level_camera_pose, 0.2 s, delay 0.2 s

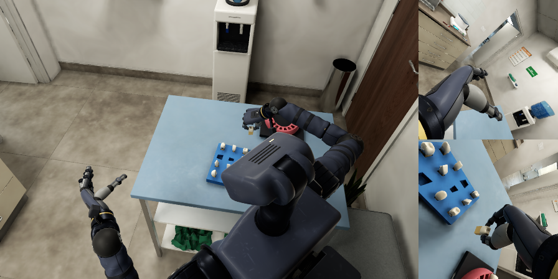R 204 1025 978, 11 94 33, -99 7 12, 10, tips 16 28 124, 16 63 125, 7 44 63, -10 41 57, -21 41 51. L -312 769 535, 25 5 97, 97 -5 -25, 96, tips 15 12 123, 21 -106 124, 4 -106 125, -13 -107 122, -28 -104 102. Base. Camera 1997, 1 75 66, 100 -1 0
R551756495511594533401507512010t500500500i500500500m500500500r500500500l500500500 L422692384525505597597495475096t500500500i500500500m500500500r500500500l500500500 B500500500

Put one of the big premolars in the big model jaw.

R565752512508594534400508502000t502518494i503482493m500501499r500502499
